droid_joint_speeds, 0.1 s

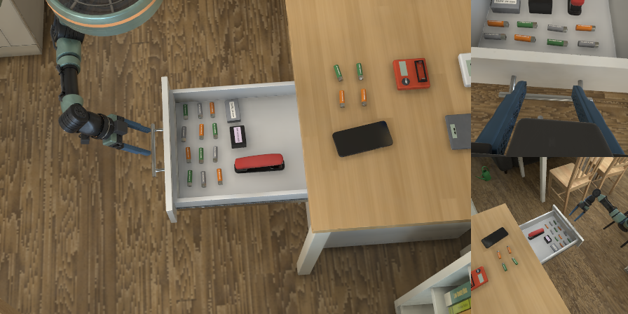R joints -1 -28 90 106 69 -95 -73, 111 -332 112, 66 -1 -75, -2 -100 0, 58. Torso joints 430. Camera 346 -1038 1818, 1 35 -94, 100 -7 -2

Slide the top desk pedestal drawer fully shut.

[0.06, 0.15, -0.23, -0.15, -0.19, 0.20, -0.10, 0.26, 0.000]
